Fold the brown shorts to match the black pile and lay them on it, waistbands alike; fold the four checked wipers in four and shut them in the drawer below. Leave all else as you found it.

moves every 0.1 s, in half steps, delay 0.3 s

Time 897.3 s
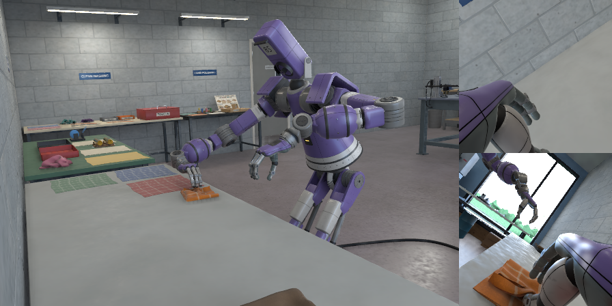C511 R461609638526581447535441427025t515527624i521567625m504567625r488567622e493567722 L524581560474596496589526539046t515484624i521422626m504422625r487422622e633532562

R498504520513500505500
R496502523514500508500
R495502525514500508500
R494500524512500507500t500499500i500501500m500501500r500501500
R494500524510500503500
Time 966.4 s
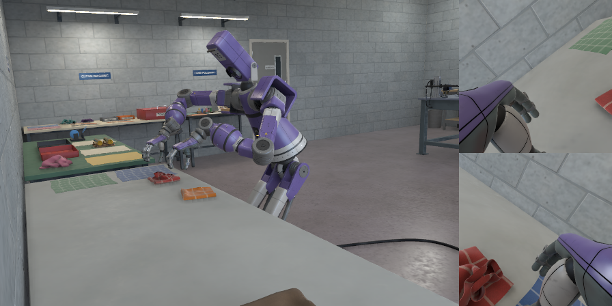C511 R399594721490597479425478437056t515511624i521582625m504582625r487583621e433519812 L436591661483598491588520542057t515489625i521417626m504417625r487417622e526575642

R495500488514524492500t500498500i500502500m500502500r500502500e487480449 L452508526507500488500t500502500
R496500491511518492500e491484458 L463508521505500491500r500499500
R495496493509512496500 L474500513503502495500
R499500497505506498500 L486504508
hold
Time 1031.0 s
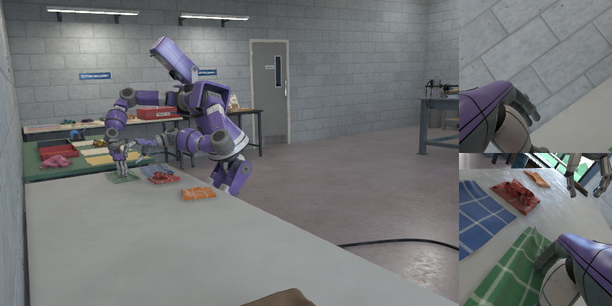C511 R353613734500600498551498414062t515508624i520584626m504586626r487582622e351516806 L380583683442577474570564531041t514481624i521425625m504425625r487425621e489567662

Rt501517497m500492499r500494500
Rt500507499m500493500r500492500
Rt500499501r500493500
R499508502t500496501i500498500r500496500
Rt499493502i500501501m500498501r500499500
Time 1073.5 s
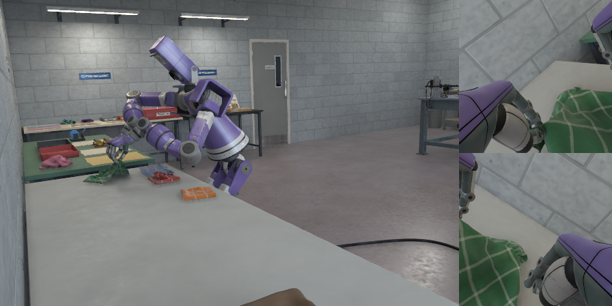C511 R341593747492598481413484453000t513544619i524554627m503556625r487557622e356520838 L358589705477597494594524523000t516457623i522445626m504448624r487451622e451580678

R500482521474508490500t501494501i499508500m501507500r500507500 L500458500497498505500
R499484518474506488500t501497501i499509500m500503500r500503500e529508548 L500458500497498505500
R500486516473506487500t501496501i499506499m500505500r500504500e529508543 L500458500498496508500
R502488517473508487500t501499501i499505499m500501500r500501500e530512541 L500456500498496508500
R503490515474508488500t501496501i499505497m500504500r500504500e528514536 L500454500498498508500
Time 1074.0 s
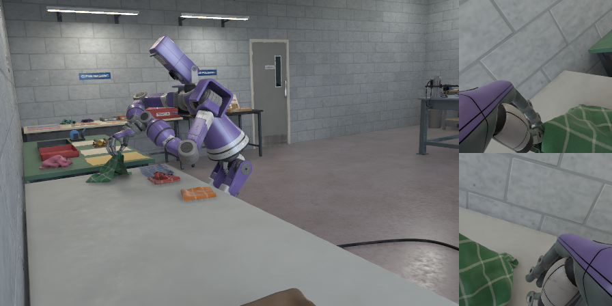C511 R341587752500591458409482463016t513531622i523561628m504563625r487564622e364523854 L358578705470595492592531525000t516457623i522445626m504448624r487451622e447578678

R502490513474506490500t501498501i499503498m500502500r500502500e527514531 L500452500497498510500
R502492508474506490500t501495501i499505499m500505500r500505500 L500454500497496510500
R504494509474506488500t501499501i500502500m500502500r500502500 L502452501497496510500
R504494509476506489500t501494501i500506500m500506500r500506500 L502448501496498511500e482480495
R504494509476508489500t501499500i500502500m500503500r500502500 L500448500496498511500e483480493
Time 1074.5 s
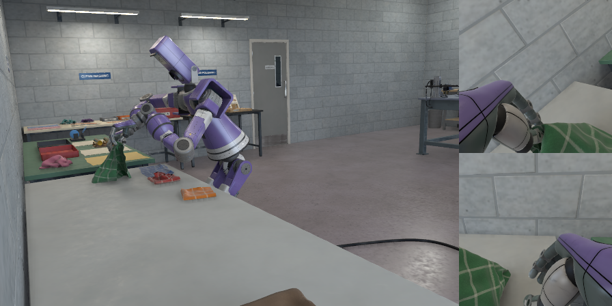C511 R342584755506577436405484473027t514526624i521567626m504568625r487568622e371527863 L358565705463592489588539527000t516457623i522445626m504448624r487451622e442575677

R504494509476508489500t500494500i500505500m500505500r500505500 L500446500496498511500e480480496
R504494509476506489500t500499500i500501500m500501500r500501500 L500446500496498511500e476480498
R505496507474506490500t500494500i500505500m500504500r500505500 L500442500496496511500e474478497
R505496507474506490500t500499500i500500499m500501500r500501500 L500440500496496511500
R505498503480504491500t500495500i500505500m500505500r500505500e513518509 L500452500497498510500
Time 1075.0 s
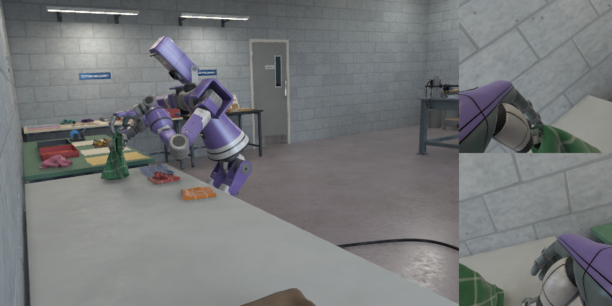C511 R344581756508560420402489482039t515520624i521574626m504574625r487574622e376529868 L357551705454587485583549527000t516457623i522445626m504448624r487451622e437570676

R504498500488504493500t500492500i500508500m500507500r500507500 L500468500498500508500
R504500502491504495500 L500478500497500505500
R502498501490502497500 L500478500498498504500
R502502501490502497500 L500478500498498504500
R501500503490502497500t500499500i500501500m500501500r500502500e524534511 L498478499500498504500
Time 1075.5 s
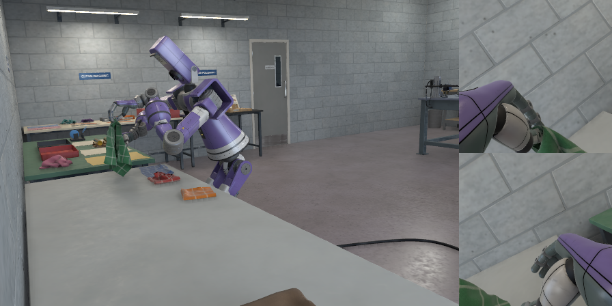C511 R345579757508544410401494488054t515513624i521581626m504581625r487582622e379534870 L357538705446582481578557527000t516457623i522444626m504448624r487451622e432565676

R503500504489504496500t500499500m500502500 L498470499499498506500
R503500504485504494500t500499500 L500462500498498508500
R504500502483504493500t500498500i500501500m500502500r500501500 L500460500496498507500
R503502504488504493500 L500464500496500507500
R501500503491504495500t500499500 L500476500
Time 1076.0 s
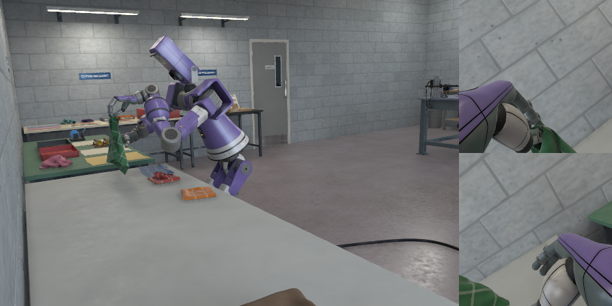C511 R345579758507535406400497491060t515510624i521584626m504584625r487585622e387544873 L357531705443580479575561528000t516457623i522444626m504448624r487451622e428561676

L500488500501500503500
hold
R500500500
L500500500
hold
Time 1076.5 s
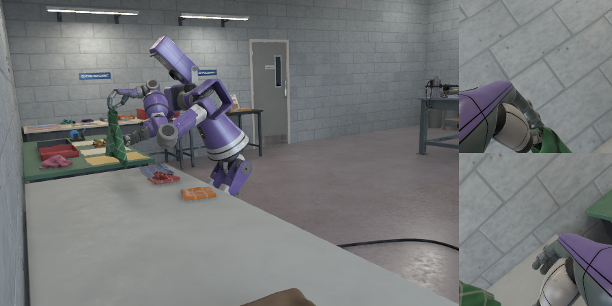C511 R346579758506526404400500494062t515508624i521585626m504586625r487586622e391550873 L357524705440577478572564527000t516457623i522444626m504448624r487451622e426558677

hold
hold
hold
hold
hold
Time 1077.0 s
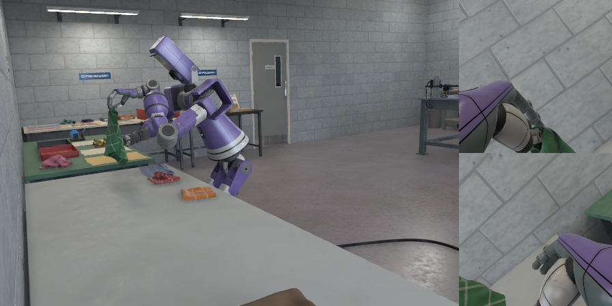C511 R346579758506526404400500494062t515508624i521585626m504586625r487586622e391550874 L357524705440577478572564527000t516457623i522444626m504448624r487451622e426558677

hold
hold
hold
hold
hold
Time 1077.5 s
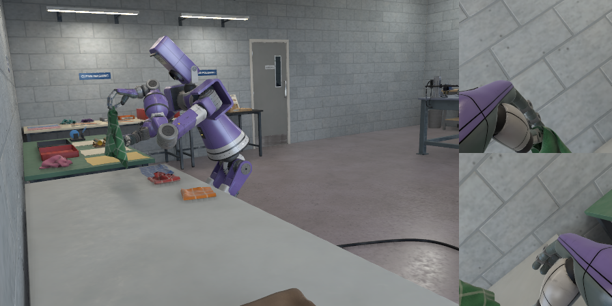C511 R346579758506526404400500494062t515508624i521585626m504586625r487586622e391550874 L357524705440577478572564527000t516457623i522444626m504448624r487451622e426558677

hold
hold
hold
hold
hold
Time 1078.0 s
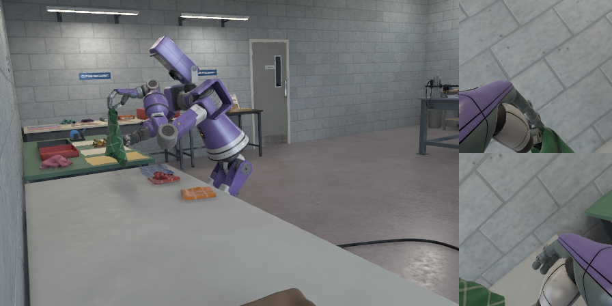C511 R346579758506526404400500494062t515508624i521585626m504586625r487586622e391550874 L357524705440577478572564527000t516457623i522444626m504448624r487451622e426558677

hold
hold
hold
hold
hold
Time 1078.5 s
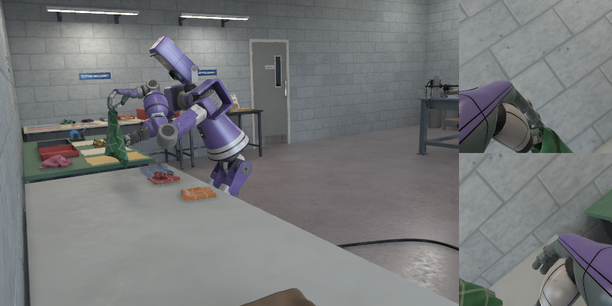C511 R346579758506526404400500494062t515508624i521585626m504586625r487586622e391550874 L357524705440577478572564527000t516457623i522444626m504448624r487451622e426558677

hold
hold
hold
hold
hold
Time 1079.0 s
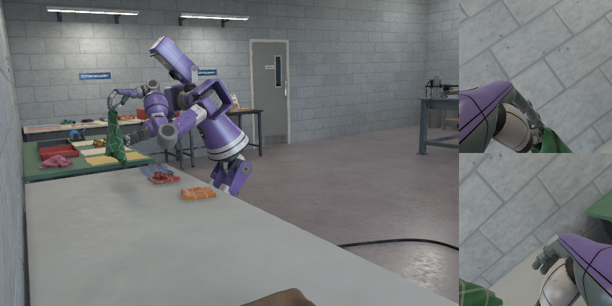C511 R346579758506526404400500494062t515508624i521585626m504586625r487586622e391550874 L357524705440577478572564527000t516457623i522444626m504448624r487451622e426558677

hold
hold
hold
hold
hold
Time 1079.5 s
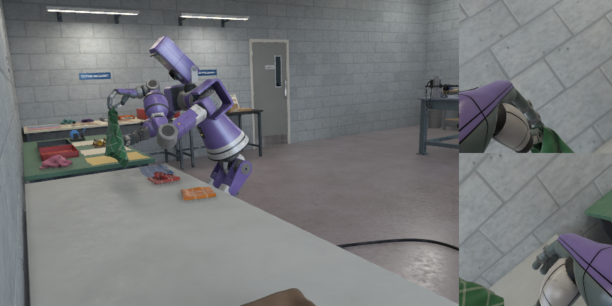C511 R346579758506526404400500494062t515508624i521585626m504586625r487586622e391550874 L357524705440577478572564527000t516457623i522444626m504448624r487451622e426558677

hold
hold
hold
hold
hold
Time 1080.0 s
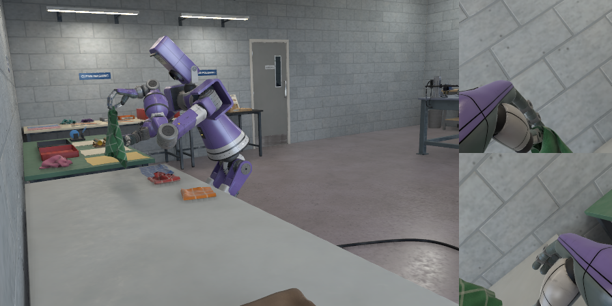C511 R346579758506526404400500494062t515508624i521585626m504586625r487586622e391550874 L357524705440577478572564527000t516457623i522444626m504448624r487451622e426558677

hold
hold
hold
hold
hold
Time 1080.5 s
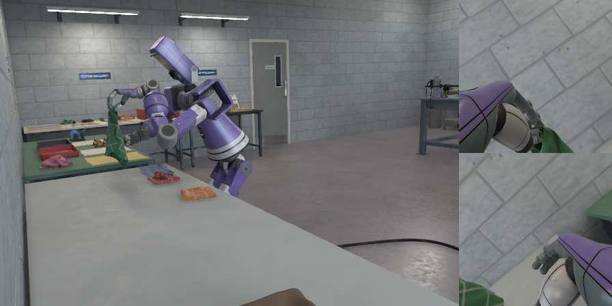C511 R346579758506526404400500494062t515508624i521585626m504586625r487586622e391550874 L357524705440577478572564527000t516457623i522444626m504448624r487451622e426558677

hold
hold
hold
L502500501498506499500
L504498500498512499500
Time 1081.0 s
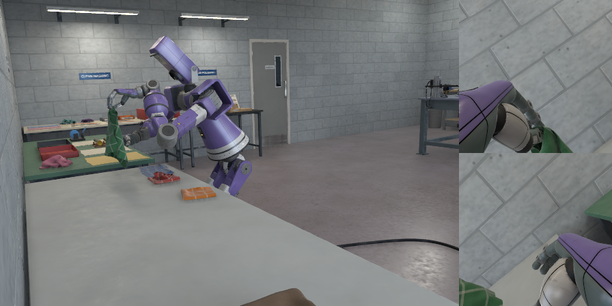C511 R346579758506526404400500494062t515508624i521585626m504586625r487586622e391550874 L357524705440577478572564527000t516457623i522444626m504448624r487451622e426558677

L507496499501518498500
L508496498501524498500
L508498498499528497500e532504474
L510498499499532497500
L510496499501532498500
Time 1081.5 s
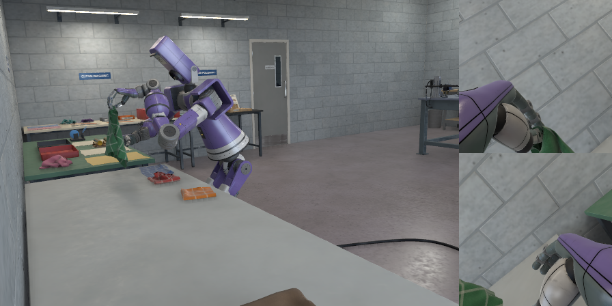C511 R346579758506526404400500494062t515508624i521585626m504586625r487586622e391550874 L358523705439577484575563519000t516457623i522444626m504448624r487451622e430559674

L510496499501532498500
L507498499499530497500
L507498499499530497500
L508496498501532498500
L508496498501532498500
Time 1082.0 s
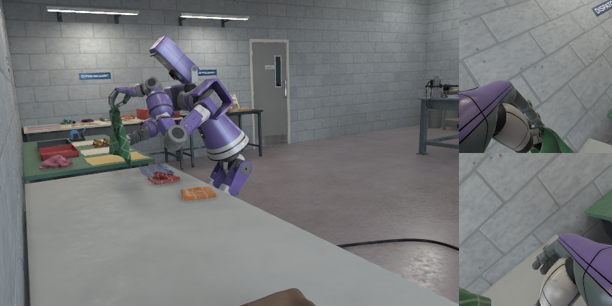C511 R346579758506526404400500494062t515508624i521585626m504586625r487586622e391550874 L360523706438579502579562496000t516457623i522445626m504448624r487451622e438560668

L507498499499530497500
L507498499500532496500
L507498499502532496500
L507498499499530497500
L506498501496530498500
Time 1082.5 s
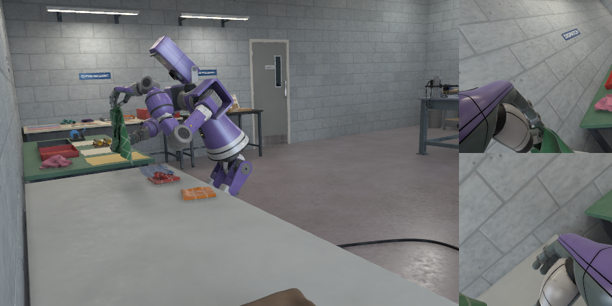C511 R346579758506526404400500494062t515508624i521585626m504586625r487586622e391550874 L362522706443580519576560473000t516457623i522445626m504448624r487451622e442559665

L504498500495530497500
L504498500493530496500
L506498501493530496500
L506498501491530495500
L505500503491530495500
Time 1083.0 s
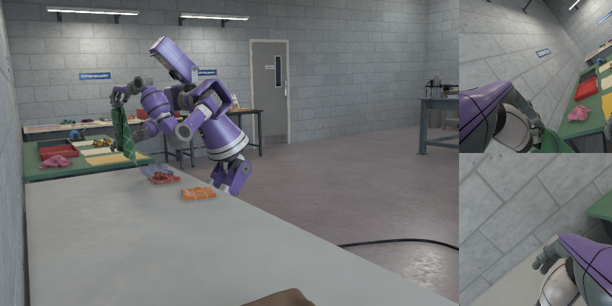C511 R346579758506526404400500494062t515508624i521585626m504586625r487586622e391550874 L365522706453582532566557451000t516457623i522445626m504448624r487451622e440556664

L505498503491530495500
L504498502491528495500t504471484
L504498500491528495500
L505500503491530495500
L505500503490530497500
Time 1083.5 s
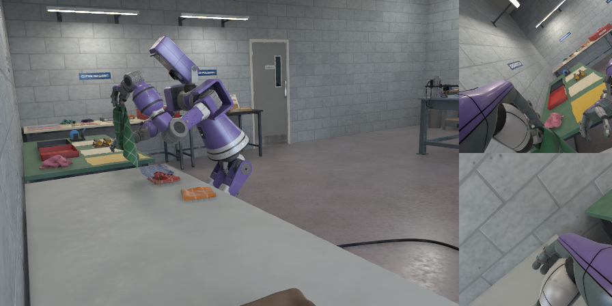C511 R346579758506526404400500494062t515508624i521585626m504586625r487586622e391550874 L367521707466587537551549430000t516457623i522445626m504448624r487451622e434550665

L505498503490530497500
L505498503491530495500
L504500502491528495500e479466505
L504498502490530497500e487460500
L505498503490530497500e487458500
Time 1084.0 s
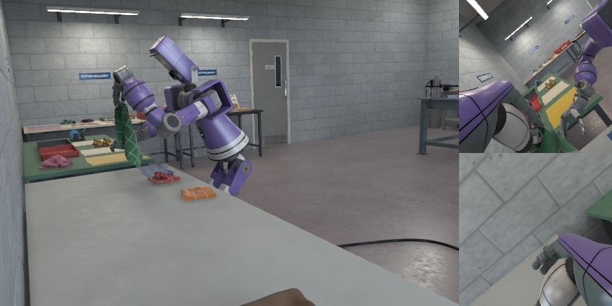C511 R346579758506526404400500494062t515508624i521585626m504586625r487586622e391550874 L369521708480591537530541414000t515457623i522445626m504448624r487451622e427543667

L505498503489530494500e487458502
L504500505489528494500e486458504
L504498505490530497500e485458507
L505500503490530497500e486460508
L504500502491528495500e485460510
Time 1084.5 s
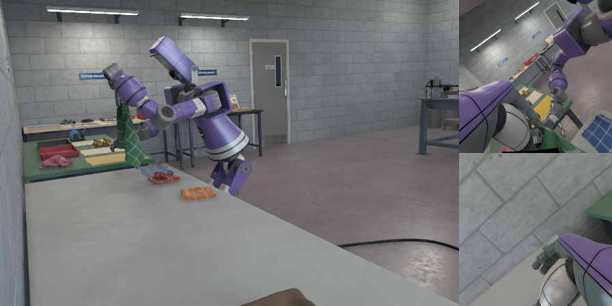C511 R346579758506526404400500494062t515508624i521585626m504586625r487586622e391550874 L370521708494595532506532406000t515456623i522445626m504448624r487451622e424532668

L503500504493524496500e488464509
L503500504495520497500
L502498501495514497500e493478508
hold
L500500500
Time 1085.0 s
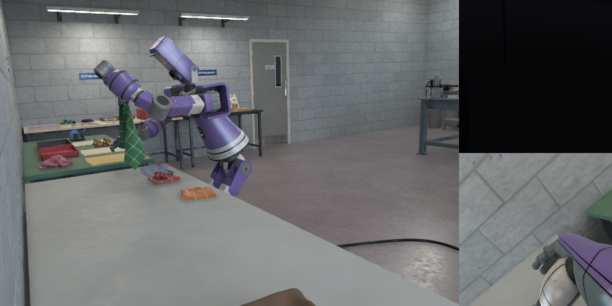C511 R346579758506526404400500494062t515508624i521585626m504586625r487586622e391550874 L372521709504597525482525405000t515456623i522445626m504448624r487451622e420523671

hold
hold
hold
L500500500500502500500
hold
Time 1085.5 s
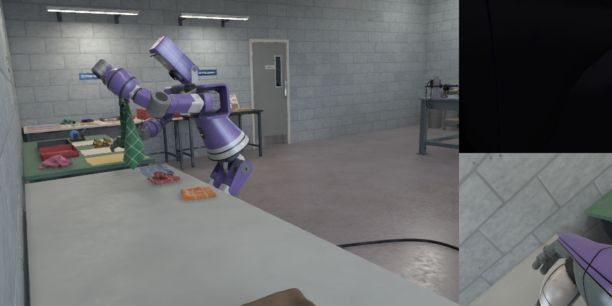C511 R346579758506526404400500494062t515508624i521585626m504586625r487586622e391550874 L372521709506597523478524405000t515456623i522445626m504448624r487451622e420521671

hold
hold
hold
hold
hold
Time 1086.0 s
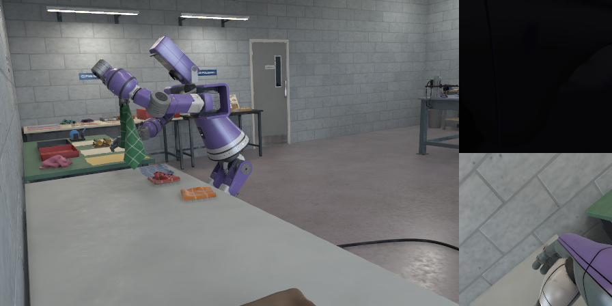C511 R346579758506526404400500494062t515508624i521585626m504586625r487586622e391550874 L372521709506597523478524406000t515456623i522445626m504448624r487451622e419521671

hold
hold
hold
hold
hold
R501500494500496500500e502510496
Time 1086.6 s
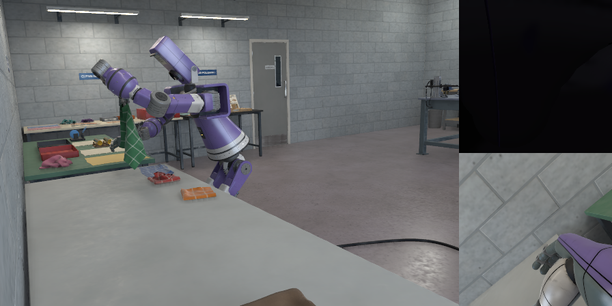C511 R346579758506526404400500494062t515508624i521585626m504586625r487586622e391550874 L372521709506597523478524406000t515456623i522445626m504448624r487451622e419521671

R503500486500492500500e499514493
R503500479502486501500e489510487
R502500471502482501500e479506484
R502500467502480501500e472502480
R505500466502480501500e467496477
R506500464504478502500e462490474
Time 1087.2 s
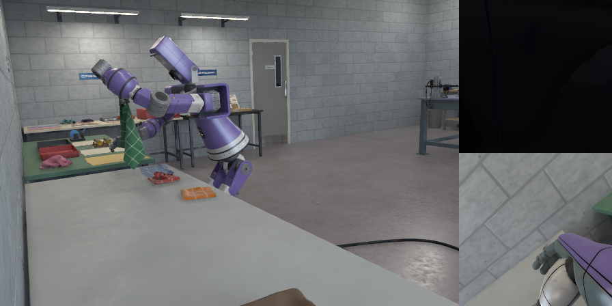C511 R347579753515527405401500484062t515508624i521585626m504586625r487586622e389553871 L372521709506597523478524406000t515456623i522445626m504448624r487451622e419521671

R503500465504478502500
R503498465502478501500
R504500463503478499500
R504500468504480500500
R503498470504480502500
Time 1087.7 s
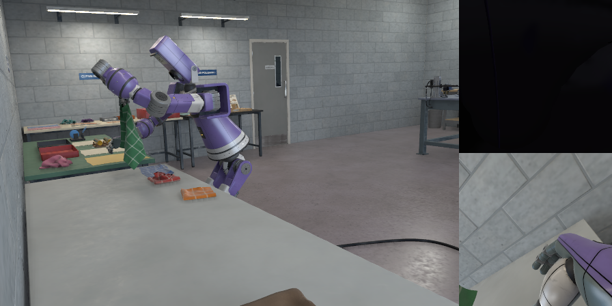C511 R349579744534529411407499464062t515508624i521585626m504586625r487586622e379551864 L372521709506597523478524406000t515456623i522445626m504448624r487451622e419521671

R504500477502484501500
R502500483502490501500
R501500489
R500500496500498500500
R500500500
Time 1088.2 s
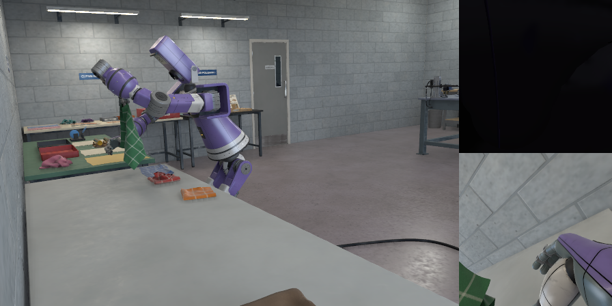C511 R350579737548531418413500450062t515508624i521585626m504586625r487586622e370546857 L372521709506597523478524406000t515456623i522445626m504448624r487451622e419521671

hold
R500498500
R498492495500494500500
R494484485500488500500t500501500
R492474477498482499500m500499500 L500500500
R490468472499476497500r500499500
